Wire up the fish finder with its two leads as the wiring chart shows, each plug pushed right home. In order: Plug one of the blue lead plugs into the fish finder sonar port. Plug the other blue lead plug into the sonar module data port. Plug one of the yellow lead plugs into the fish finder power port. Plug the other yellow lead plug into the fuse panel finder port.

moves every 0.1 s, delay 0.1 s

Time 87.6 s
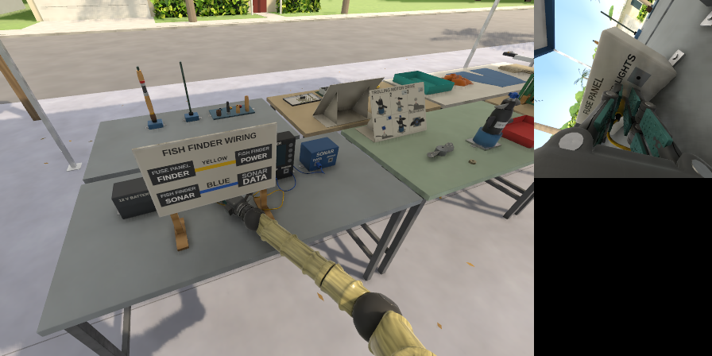C540 R450681447433505574517598509014e566668313 E521539

R497499507
hold
hold
R498499504
R499499501
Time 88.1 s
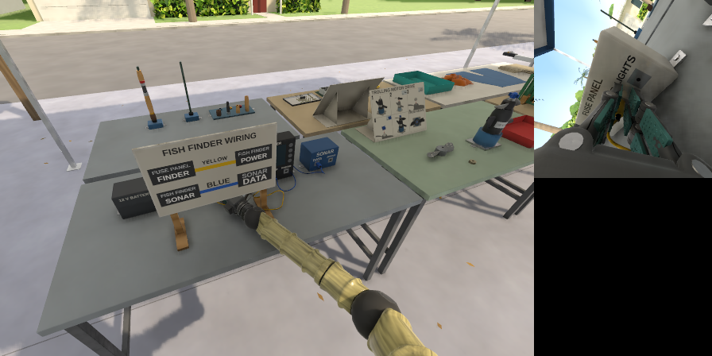C539 R450681448433505574517598509014e566667314 E521539

R499499499
R500499498
hold
hold
R499499499500500500512
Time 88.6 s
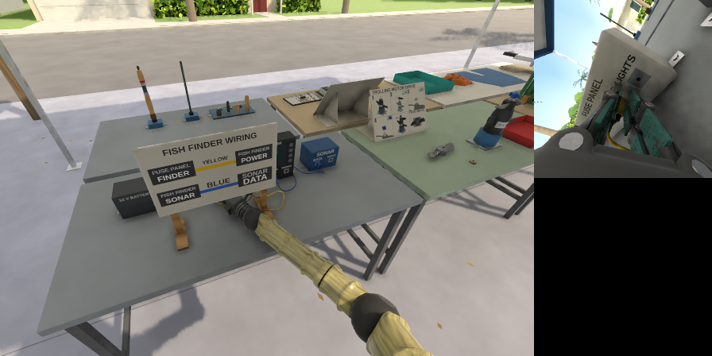C540 R450681447435505576517598509014e565668312 E521539

R500499499
R504498497500503502500
R509497493500508503500
R514495483501512504500e495535467
R520493474501515505500e494543456
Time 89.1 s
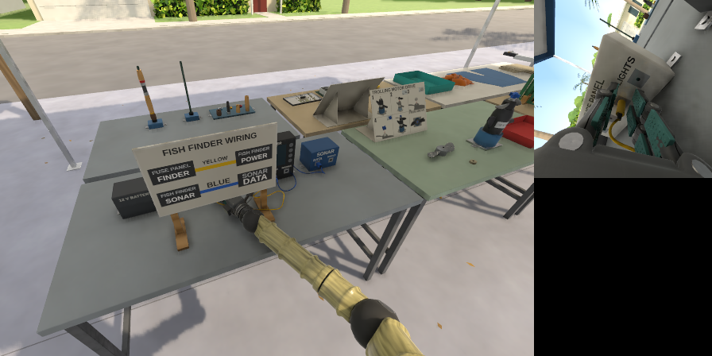C540 R452681445439504579516598507026e565673308 E521539

R524494463501514505500e501543451
R525494454501510504500e512537451
R524495450501505502500
R522496449
R524495451501500498500
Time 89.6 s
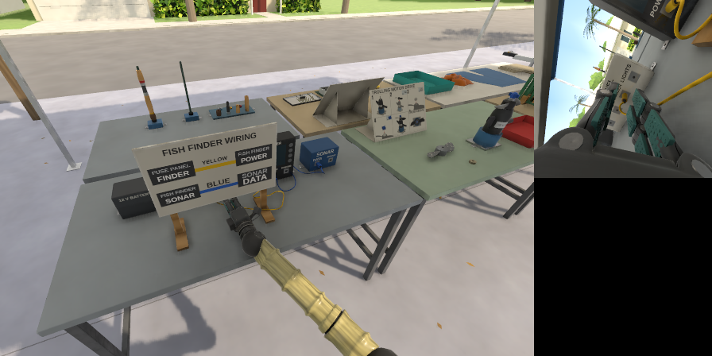C540 R465677422455500589511599506026e575692283 E521539

R530492455502499496518
R538487465502497492500
R545484476502496488536
R549480488503494485500e581448518
R550479496503493483512e579435522
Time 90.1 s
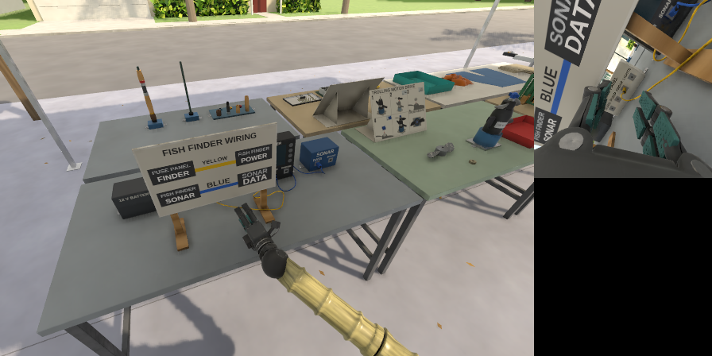C540 R482672404453503588522597508058e601687277 E521539

R548479501503494483500e570431521
R543482501502494485500
R532487501501496488500
R521491501501497492500
R509496500
